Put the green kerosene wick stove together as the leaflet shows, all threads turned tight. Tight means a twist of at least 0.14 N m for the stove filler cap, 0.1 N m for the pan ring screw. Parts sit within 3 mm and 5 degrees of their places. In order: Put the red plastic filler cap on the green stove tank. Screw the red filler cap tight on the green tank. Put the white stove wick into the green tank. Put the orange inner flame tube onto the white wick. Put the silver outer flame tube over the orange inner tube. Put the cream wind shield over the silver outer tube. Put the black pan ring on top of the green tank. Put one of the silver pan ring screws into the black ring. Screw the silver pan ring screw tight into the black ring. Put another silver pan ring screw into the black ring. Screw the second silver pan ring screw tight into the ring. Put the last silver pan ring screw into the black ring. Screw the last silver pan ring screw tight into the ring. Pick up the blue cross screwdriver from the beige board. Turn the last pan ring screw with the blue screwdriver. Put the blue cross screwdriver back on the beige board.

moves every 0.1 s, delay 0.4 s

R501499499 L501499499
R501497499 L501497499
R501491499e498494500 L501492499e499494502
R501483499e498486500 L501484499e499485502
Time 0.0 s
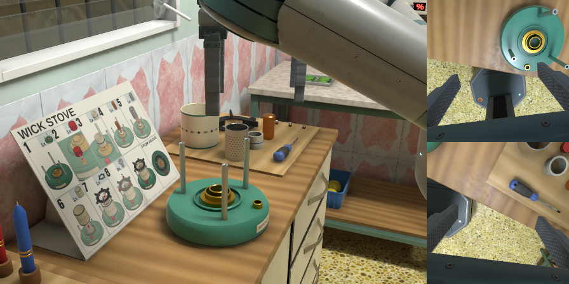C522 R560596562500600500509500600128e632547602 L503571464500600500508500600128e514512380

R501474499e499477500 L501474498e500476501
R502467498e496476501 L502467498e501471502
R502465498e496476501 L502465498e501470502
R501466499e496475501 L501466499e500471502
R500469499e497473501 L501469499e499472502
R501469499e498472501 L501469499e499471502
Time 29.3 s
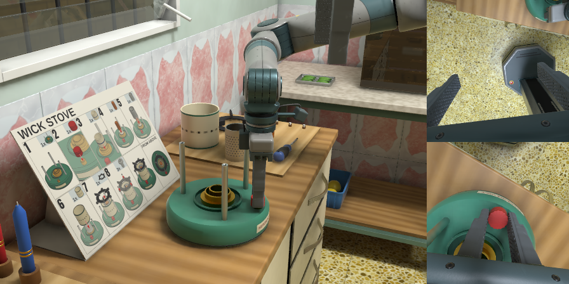C522 R528637487500600500473500404031e545564570 L545540427500600500507500600128e573495350

R501501501500582500500
R501501501500582500500
R501501501500582500500
R501501501500582500500
R501501501500582500500
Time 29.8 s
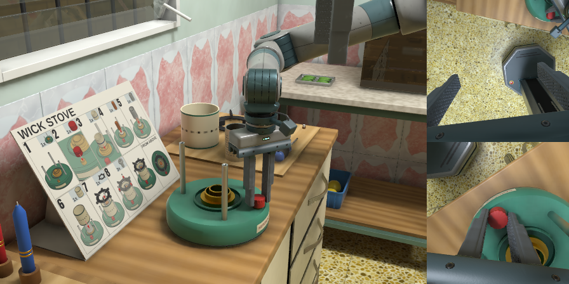C522 R528637487500600500403500477031e548572570 L545540427500600500507500600128e573495350

R501501501500582500500
R501501501500582500500
R501501501500582500500
R501501501500582500500e516528488
R501501501500582500500
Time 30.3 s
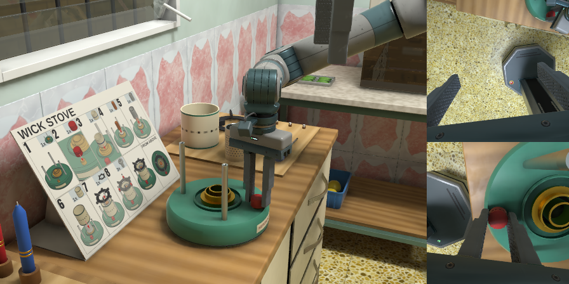C522 R528638487500600500434500575031e552583568 L545540427500600500507500600128e573495350

R501501501500582500500
R501501501500582500500
R501501501500582500500e520529480
R501501501500578500500e514521485
R501501501500559500500
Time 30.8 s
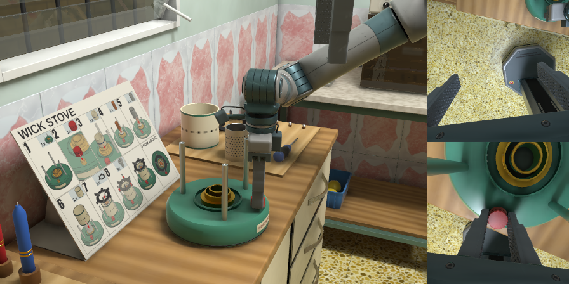C522 R528638487500600500534500594031e559594563 L545540427500600500507500600128e573495350

hold
hold
hold
hold
R501500501500501500500
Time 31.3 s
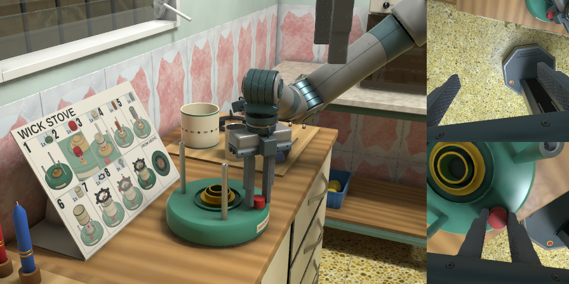C522 R528638487500600500597500525031e564602558 L545540427500600500507500600128e573495350

hold
R501500501500501500513
hold
R501500501500500500500
hold
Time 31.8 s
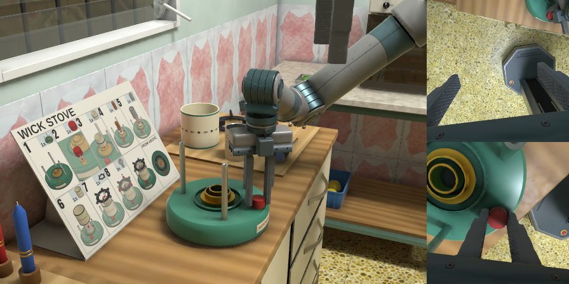C522 R528638487500600500599500517031e564602558 L545540427500600500507500600128e573495350

R501499501500496500500e495492505
R501498500500476500500e477468520
R501498500500453500500e460437534
R501499502500435500500e457428535
R501499504500426499500
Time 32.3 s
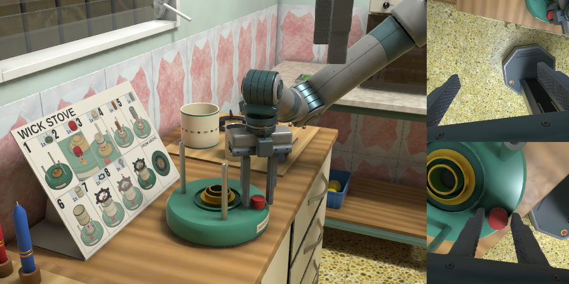C522 R528638487500600500598500517044e564602558 L545540427500600500507500600128e573495350

R502499504500423499500
R502499503500421499500e484466510
R502498501500420499500
R501499501500420499500
R501498501500420499500
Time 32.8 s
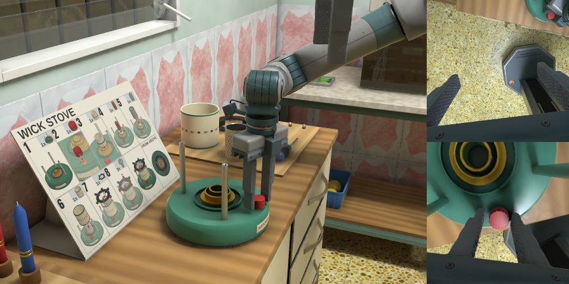C522 R528638487499600501559500581044e552581568 L544540427500600500507500600128e573495350

R501499501500421499500
R501498501500421500500e491476502
R501498501500421500500
R501499501500420500500
R501499501500420500500
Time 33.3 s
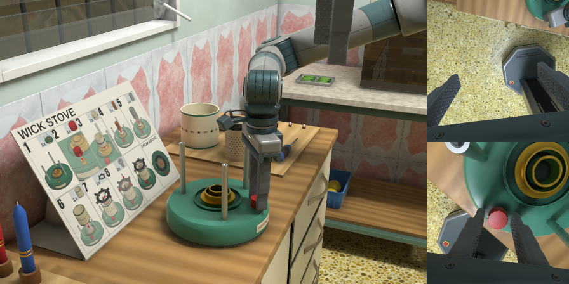C522 R528638487500600500459500591044e547571570 L545540427500600500507500600128e573495350

R501499501500420500500
R501498501500420500500e494479499
R501498501500420500500
R501498501500424500500
R501499501500444500500
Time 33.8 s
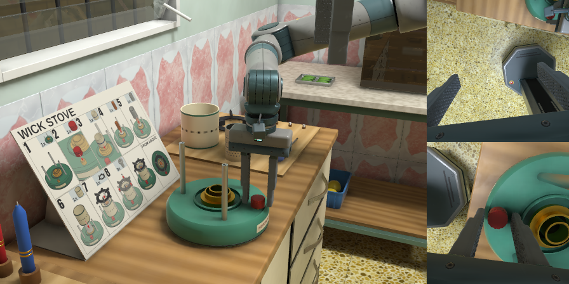C522 R528638487500600500400500510044e545563570 L545540427500600500507500600128e573495350

R501499501500467500493
hold
R501499501500495500493
hold
R501499501500500500493
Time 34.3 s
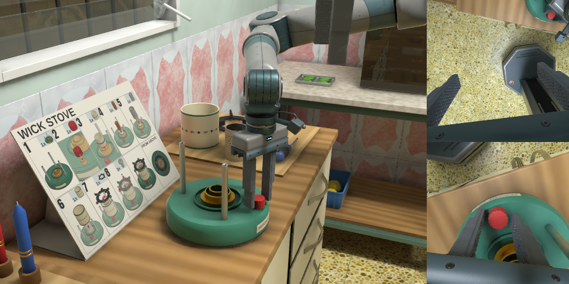C522 R528638487500600500429500429037e543557570 L545540427500600500507500600128e573495350

hold
R501499501500504500493
R501499501500523500500
R501500501500546500500
R501500501500565500500e504515501
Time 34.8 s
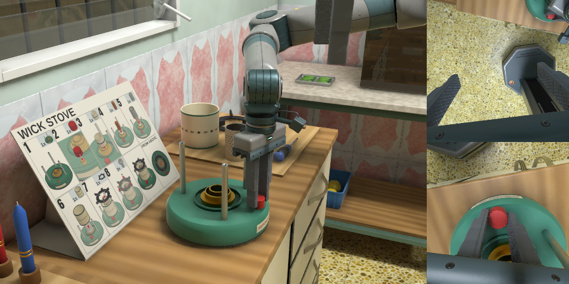C522 R528638487500600500432500427031e543556570 L545540427500600500507500600128e573495350

R501500501500575500500
R501500501500578500500
R501500501500580500500
R501500501500580500500e506519500
R501500501500580500500
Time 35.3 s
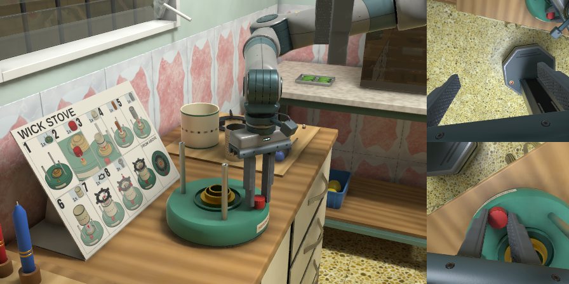C522 R528638487500600500404500474031e544560570 L545540427500600500507500600128e573495350

R501500501500580501500
R501500501500580501500
R501500501500580501500
R501500501500580500500e509523497
R501500501500580500500
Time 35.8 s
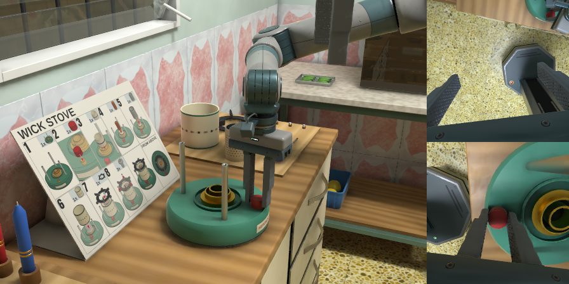C522 R528638487500600500437500578031e546568570 L545540427500600500507500600128e573495350

R501500501500580500500
R501500501500580501500
R501500501500579501500e512526494
R501500501500579500500
R501500501500576500500
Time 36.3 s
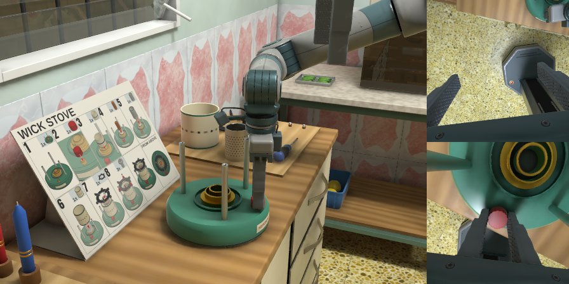C522 R528638487500600500527500596031e550577569 L545540427500600500507500600128e573495350

R501500501500557500500
hold
hold
hold
hold
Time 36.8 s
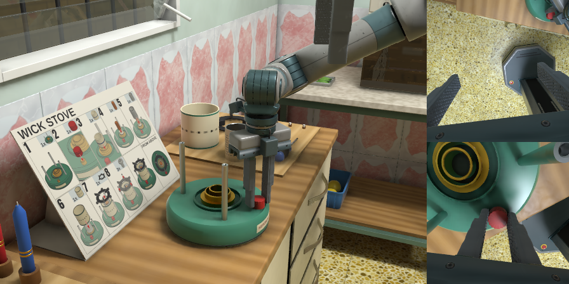C522 R528638487500600500596500529031e555587566 L545540427500600500507500600128e573495350

hold
R501500501500500500513
hold
hold
hold
R501499501500496500500
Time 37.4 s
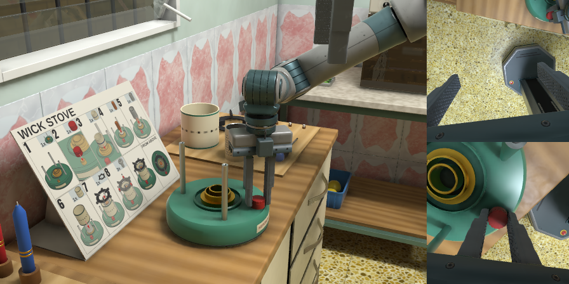C522 R528638487500600500599500517040e555588566 L545540427500600500507500600128e573495350

R501499501500476500500e494488504
R501499501500452500500
R501499501500431500500
R501499501500421500500
R501498501499417500500e486471508
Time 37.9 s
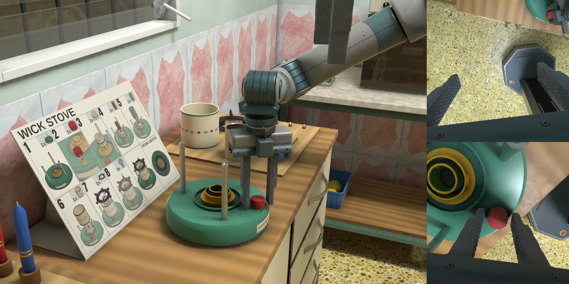C522 R528638487500600500598500522044e555588566 L545540427500600500507500600128e573495350

R501498501499417500500
R501498501500416500500
R501499501500416500500
R501499501500416500500
R501499501500416499500e490474501
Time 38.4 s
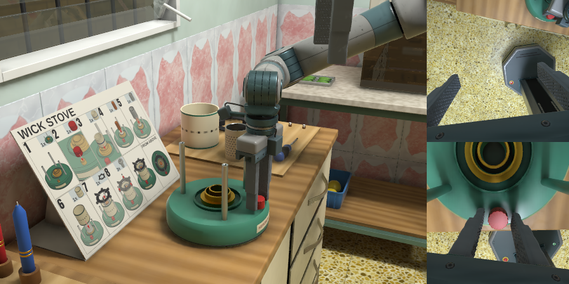C522 R528638487499600500536500593044e550578569 L545540427500600500507500600128e573495350

R501499501500416500500
R501498501500416500500
R501499501500417500500
R502499501500418500500
R501499501500419500500e493479497
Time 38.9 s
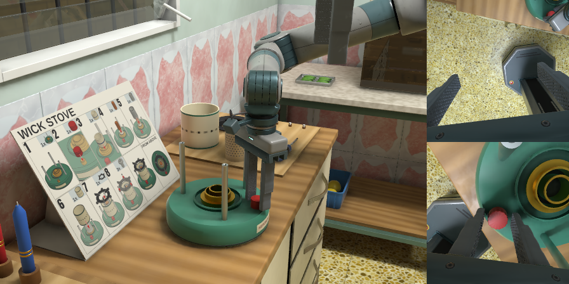C522 R528638487500600500425500566044e546568570 L545540427500600500507500600128e573495350

R501499501500420500500
R501498501500420500500
R501498501500421500500
R501499501500437500500
R501499501500460500493
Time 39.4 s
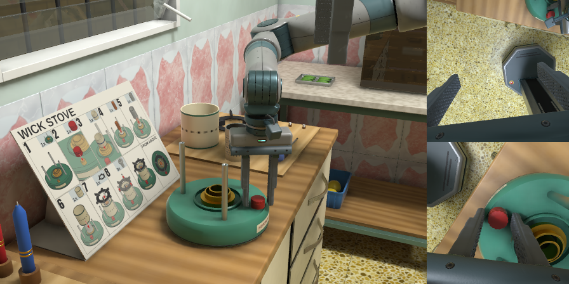C522 R528638487500600500403500474044e544560570 L545540427500600500507500600128e573495350

R501499501500481500500
hold
R501499501500498501493
hold
R501499501500500500493
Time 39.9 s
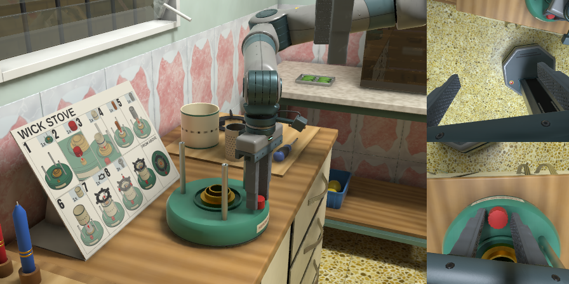C522 R528638487500600500447500415037e542555570 L545540427500600500507500600128e573495350

hold
R501499501499500500493
R501499501499501500500
R501499501500517500500
R501499501500540500500e502507500
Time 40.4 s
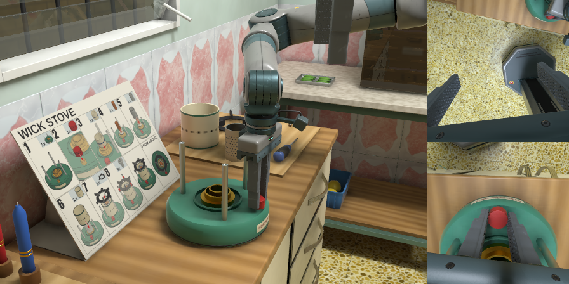C522 R528638487500600500449500414031e542555570 L545540427500600500507500600128e573495350

R501499501500561500500
R501499501499573500500
R501499501500577500500
R501499501500579501500e505517501
R501499501500579501500
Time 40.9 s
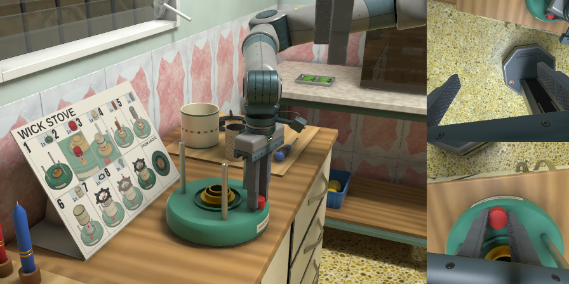C522 R528638487500600500425500433030e543557570 L545540427500600500507500600128e573495350

R501499501500580501500
R501499501500580501500
R501499501500580501500
R501499501500580501500e507520498
R501499501500580501500
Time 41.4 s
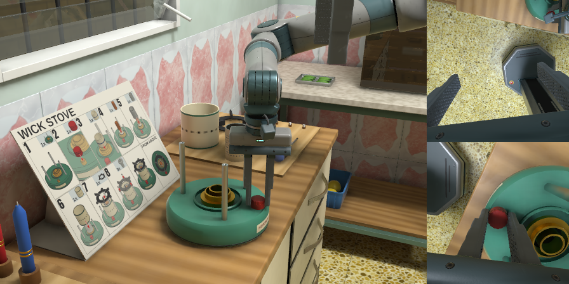C522 R528638488500600500405500530030e545564570 L545540427500600500507500600128e573495350

R501499501500579500500
R501499501500579500500
R501499501500580500500
R501499501500580501500e510524495
R501499501500580501500
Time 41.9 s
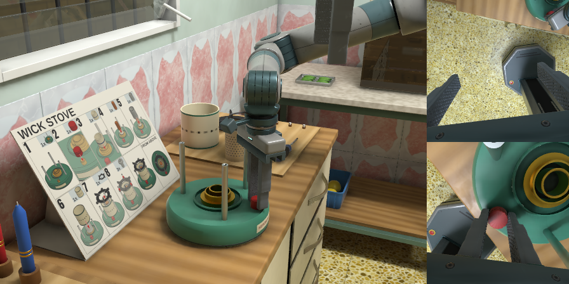C522 R528638487500600500479500598030e548572570 L545540427500600500507500600128e573495350

R501499501500580500500
R501500501500565500500
R501500501500542500500
hold
hold
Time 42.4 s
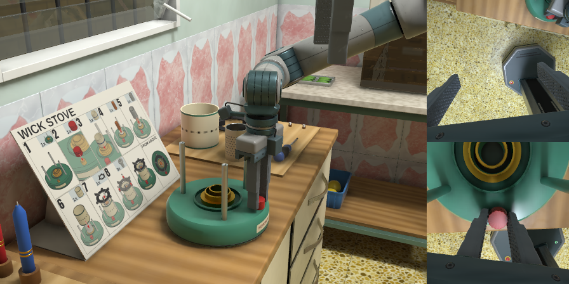C522 R528638487500600500573500568032e552582568 L545540427500600500507500600128e573495350

hold
hold
R501500501500514500500
R501500501500523500500e504506498
R501500501500524500500
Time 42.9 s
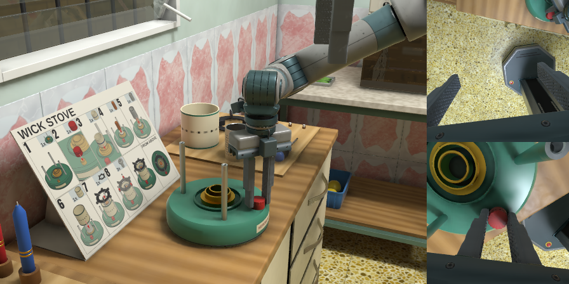C522 R528638487500600500592500539031e554586567 L545540427500600500507500600128e573495350

hold
hold
hold
hold
hold
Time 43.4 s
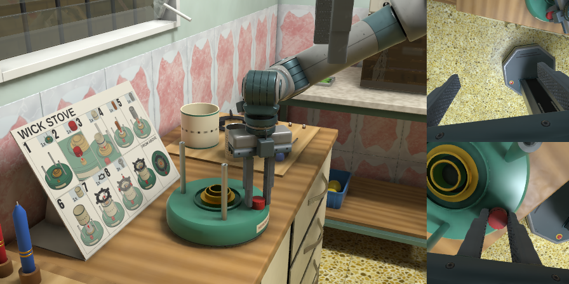C522 R528638487500600500598500520031e555587566 L545540427500600500507500600128e573495350

R501500501499501500515
hold
hold
hold
hold
hold
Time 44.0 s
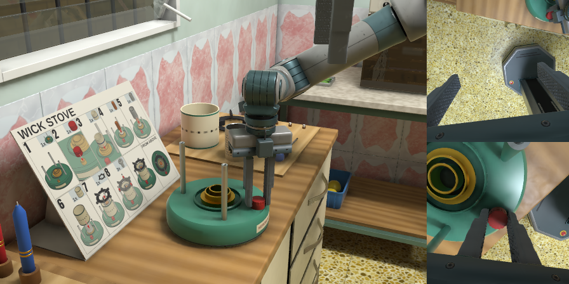C522 R528639487500600500598500517046e555587566 L545540427500600500507500600128e573495350

hold
R501490501
R501479501
R501459501e484473500
R501441500e474449504
R501426501e465421508
R502417501e465405510
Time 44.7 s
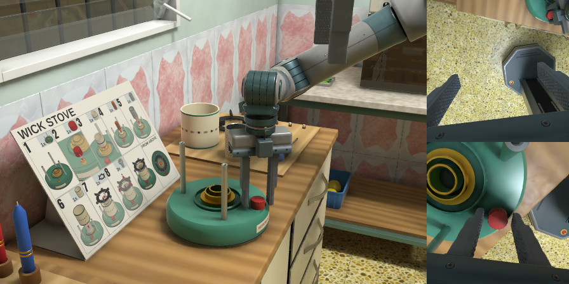C522 R528638488500600500599500517046e555587566 L545540427500600500507500600128e573495350

R502414504501499500500e470397511
R503416509500498500531e479401512
R504436530500491499500e493426531
R506461553500483499500e507457552
R506487572500476499500e519485569
